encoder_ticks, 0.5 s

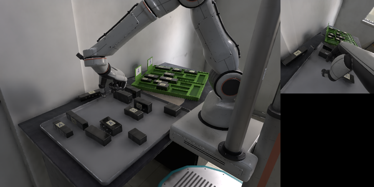R joints -40 23 107 -67 81 129, 565 205 105, 29 2 -96, 12 -99 2, 21, tips 21 37 176, 22 97 178, 9 61 105, -14 57 93, -30 55 85. Torso joints 427. Camera -193 732 573, 62 -63 -46, -71 -70 0
1595,2306,3264,1290,2967,3516,21,21,37,176,22,97,178,9,61,105,-14,57,93,-30,55,85,427

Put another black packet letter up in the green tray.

1435,2458,3074,1254,3084,3651,21,21,37,176,21,96,178,9,61,105,-14,58,93,-30,55,85,427
